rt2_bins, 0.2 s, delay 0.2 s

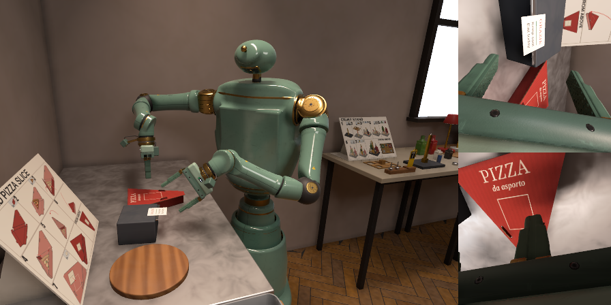R 421 -288 107, 15 17 -97, -63 -74 -23, 0. L 514 -70 109, 56 -60 -56, 19 -57 80, 90. Base. Camera 1150 513 506, -83 -49 -27, -52 86 3

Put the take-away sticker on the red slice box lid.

0 127 127 129 129 127 128 255 131 130 128 125 131 131 45 128 128 128
